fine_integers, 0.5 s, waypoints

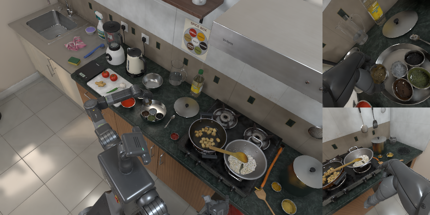R 299 -342 354, 40 58 -71, 82 -57 0, 72, tips 15 -12 123, 15 105 124, 6 44 75, -10 40 66, -22 39 60. L 453 490 105, -1 1 -100, -99 -14 0, 35, tips 15 -13 124, 15 -80 126, 6 -45 63, -10 -43 57, -22 -42 52. Base. Camera -150 -412 1499, 38 46 -80, 81 -58 5
29889,-34163,35435,-23205,-12169,-9586,7178,1510,-1228,12299,1491,10544,12363,597,4357,7475,-982,3989,6596,-2156,3935,5980,45303,48967,10453,-23744,20538,142,3463,1487,-1271,12445,1471,-7976,12559,611,-4492,6345,-1045,-4276,5656,-2207,-4224,5168,0,0,0

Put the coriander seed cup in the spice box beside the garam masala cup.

29899,-34166,35434,-23211,-12166,-9586,7214,1492,-1200,12307,1480,10565,12416,632,4399,7525,-966,4067,6646,-2139,3937,5976,45142,50286,8646,-23742,20525,134,1961,1537,-2558,12333,1581,-6708,12437,612,-4500,6347,-1063,-4297,5629,-2171,-4222,5164,5,7,0
